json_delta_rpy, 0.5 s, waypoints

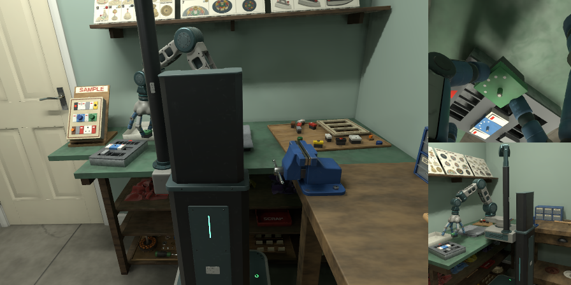R 343 364 114, 4 12 -99, -96 28 0, 38, tips 0 -28 156, 97 0 156, 0 29 156, -98 0 156. Base. Camera -894 -99 539, 92 10 -37, 8 -100 -6

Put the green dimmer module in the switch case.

{"arm": {"position": {"x": -56.2, "y": 83.9, "z": -16.5}, "rotation": {"roll": 0.6, "pitch": 0.3, "yaw": 7.5}, "grip": 0.15, "thumb": {"thumb_x": 0.0, "thumb_y": 24.6, "thumb_z": -12.7}, "index": {"index_x": 0.1, "index_y": 0.0, "index_z": -0.1}, "middle": {"middle_x": 0.0, "middle_y": -38.9, "middle_z": -23.0}, "ring": {"ring_x": -0.1, "ring_y": 0.0, "ring_z": -0.1}}}
